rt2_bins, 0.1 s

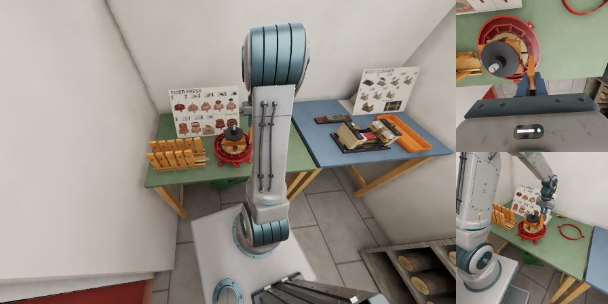R 497 -170 239, -1 0 -100, -20 -98 0, 13. Base. Camera -6 127 763, 57 -19 -80, -32 -95 0

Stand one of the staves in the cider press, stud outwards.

0 130 127 123 128 128 128 255 128 128 128
